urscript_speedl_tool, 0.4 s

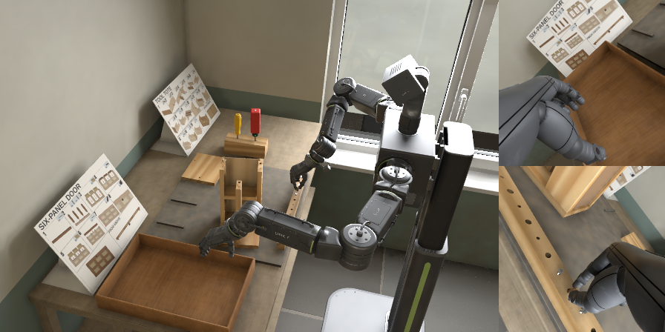R 214 1251 1595, 0 100 0, -99 0 -15, 0, tips 13 29 104, 14 45 106, 6 37 55, -8 34 49, -18 34 45. L -74 1084 1064, 1 100 0, 96 -1 -28, 61, tips 12 -2 105, 18 -76 105, 3 -76 105, -11 -77 102, -23 -78 91. Base. Camera 2134, 1 58 81, 100 -2 0

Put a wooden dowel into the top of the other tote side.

speedl(in_tool([0.000, 0.016, -0.142, 0.02, 0.00, -0.02]), a=5) # right
rq_move(255) # right
set_thumb([0.000, -0.005, 0.003]) # right
set_index([0.000, 0.005, 0.002]) # right
set_middle([0.000, 0.000, 0.005]) # right
set_ring([0.001, 0.002, 0.003]) # right
set_little([-0.001, 0.002, 0.000]) # right
speedl(in_tool([0.001, 0.000, 0.000, 0.00, 0.00, 0.00]), a=5) # left
rq_move(60) # left
set_thumb([0.000, 0.000, 0.000]) # left
set_index([0.000, 0.000, 0.000]) # left
set_middle([0.000, 0.000, 0.000]) # left
set_ring([0.000, 0.000, 0.000]) # left
set_little([0.000, 0.000, 0.000]) # left
set_base([0.000, 0.000, 0.000])
